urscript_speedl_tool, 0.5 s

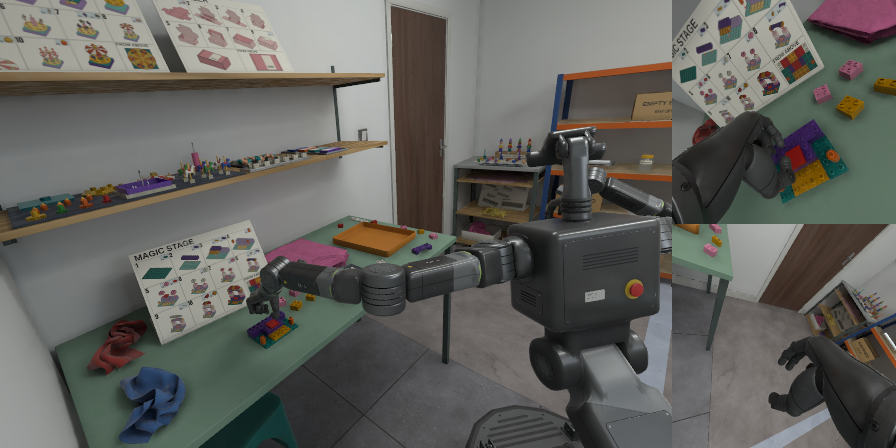R 830 514 1195, 0 100 0, -14 0 99, 44, tips 15 17 125, 24 76 125, 6 76 125, -10 40 66, -21 39 60. L -262 591 843, 0 100 1, 75 0 -67, 6, tips 17 -32 106, 18 -63 107, 6 -44 74, -10 -40 65, -21 -39 59. Base. Camera 648, -3 34 94, 100 9 0

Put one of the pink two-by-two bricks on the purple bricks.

speedl(in_tool([0.001, 0.000, 0.000, 0.00, 0.00, 0.00]), a=5) # right
rq_move(138) # right
set_thumb([0.000, 0.000, 0.000]) # right
set_index([0.000, 0.000, 0.000]) # right
set_middle([0.000, 0.000, 0.000]) # right
set_ring([0.000, 0.000, 0.000]) # right
set_little([0.000, 0.000, 0.000]) # right
speedl(in_tool([-0.001, 0.000, 0.000, 0.00, 0.00, 0.00]), a=5) # left
rq_move(186) # left
set_thumb([0.002, 0.031, 0.030]) # left
set_index([0.000, -0.040, 0.035]) # left
set_middle([-0.002, -0.015, 0.056]) # left
set_ring([0.000, 0.000, 0.002]) # left
set_little([0.000, 0.000, 0.000]) # left
set_base([0.000, 0.000, 0.000])
